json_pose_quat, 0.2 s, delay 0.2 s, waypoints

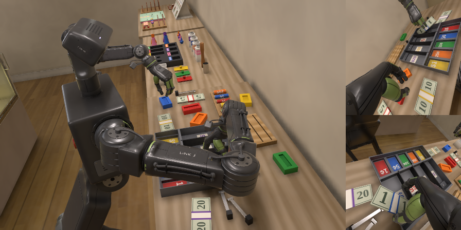R 373 -131 103, -8 -34 -94, -30 91 -30, 78, tips 15 0 124, 24 93 126, 7 94 126, -10 40 66, -21 39 60. L 355 338 182, 0 -1 -100, -63 78 0, 16, tips 15 -31 124, 24 -63 125, 6 -63 125, -10 -41 66, -21 -39 60. Base. Camera -1 -879 847, 25 81 -53, 92 -37 -12
{"right": {"position": [0.373, -0.131, 0.103], "rotation": [0.066, 0.141, -0.974, 0.165], "gripper": 0.078, "thumb": [0.015, 0.000, 0.124], "index": [0.024, 0.093, 0.126], "middle": [0.007, 0.094, 0.126], "ring": [-0.010, 0.040, 0.066], "little": [-0.021, 0.039, 0.060]}, "left": {"position": [0.355, 0.338, 0.182], "rotation": [0.002, 0.331, -0.944, 0.002], "gripper": 0.016, "thumb": [0.015, -0.031, 0.124], "index": [0.024, -0.063, 0.125], "middle": [0.006, -0.063, 0.125], "ring": [-0.010, -0.041, 0.066], "little": [-0.021, -0.039, 0.060]}, "base": [0.000, 0.000, 0.000]}

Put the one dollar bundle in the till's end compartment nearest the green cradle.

{"right": {"position": [0.367, -0.127, 0.104], "rotation": [0.100, 0.187, -0.956, 0.202], "middle": [0.007, 0.093, 0.125]}, "left": {"position": [0.354, 0.338, 0.182], "rotation": [0.000, 0.332, -0.943, 0.001], "thumb": [0.014, -0.031, 0.124]}, "base": [0.000, 0.000, 0.001]}
